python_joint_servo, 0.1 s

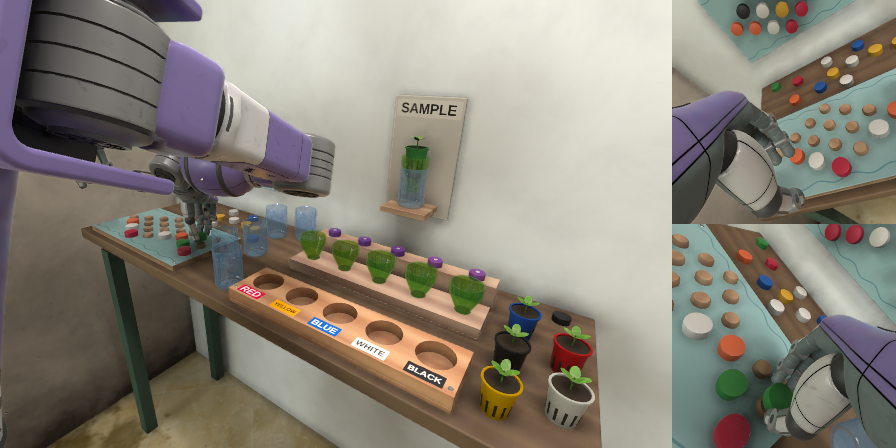R joints 94 14 -93 104 -150 79 -100, 471 87 851, 0 0 -100, 97 26 0, 24, tips 15 26 124, 24 65 125, 6 66 125, -10 42 56. L joints 115 95 -95 134 59 -57 48, 414 331 967, 0 0 -100, -100 1 0, 33, tips 15 -23 124, 24 -70 125, 6 -71 126, -10 -41 65. Torso joints 429. Base. Camera -156 -465 1189, 89 29 -36, 32 -95 4
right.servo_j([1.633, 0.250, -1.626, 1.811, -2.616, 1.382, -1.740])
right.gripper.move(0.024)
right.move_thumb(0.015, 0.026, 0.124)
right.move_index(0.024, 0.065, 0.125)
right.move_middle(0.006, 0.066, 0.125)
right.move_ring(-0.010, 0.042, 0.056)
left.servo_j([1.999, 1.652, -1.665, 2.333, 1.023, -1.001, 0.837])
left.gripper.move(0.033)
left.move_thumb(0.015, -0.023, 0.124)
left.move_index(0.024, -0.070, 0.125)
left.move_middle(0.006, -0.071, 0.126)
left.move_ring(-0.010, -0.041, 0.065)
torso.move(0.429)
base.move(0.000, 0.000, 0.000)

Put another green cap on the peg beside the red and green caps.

right.servo_j([1.625, 0.244, -1.632, 1.799, -2.623, 1.373, -1.740])
right.gripper.move(0.009)
right.move_thumb(0.016, 0.036, 0.122)
right.move_index(0.023, 0.060, 0.124)
right.move_middle(0.006, 0.062, 0.124)
left.move_ring(-0.010, -0.041, 0.066)
